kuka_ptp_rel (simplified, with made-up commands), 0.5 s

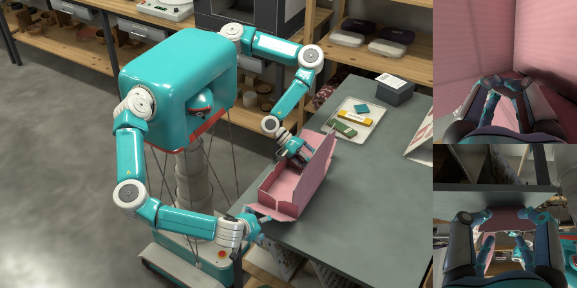R joints 50 59 -46 74 123 -78 -126, 507 -274 103, -7 76 -65, -73 40 55, 60, tips 0 -37 123, 37 0 123, 0 36 123, -37 0 123. L joints 83 32 -109 113 13 -86 171, 506 112 51, 86 3 -50, -33 -72 -61, 0, tips 0 6 121, 7 0 122, 0 -8 122, -8 0 122. Torso joints 425. Base. Camera 1000 -1045 1206, -48 59 -65, 80 59 -6

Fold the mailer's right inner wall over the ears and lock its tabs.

R: PTP_REL {A1 -0.90, A2 -4.53, A3 -0.84, A4 3.97, A5 -3.45, A6 5.83, A7 4.21}
R: GRIP(59.4)
L: GRIP(0.0)
